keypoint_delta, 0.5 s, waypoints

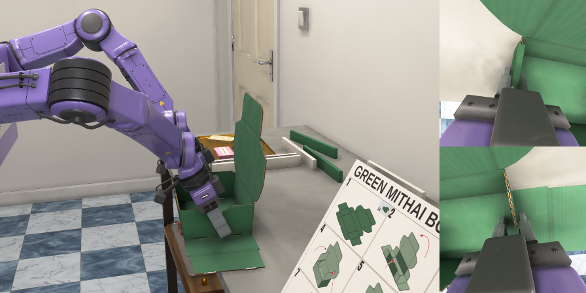R -10 514 1136, 41 91 9, 22 0 -98, 30. L -29 513 1365, 46 89 8, 15 0 -99, 14. Base. Camera 539, -1 27 96, 100 3 0

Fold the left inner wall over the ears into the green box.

R501500500500499501500499501 L500519499501500505502500496 B500500500
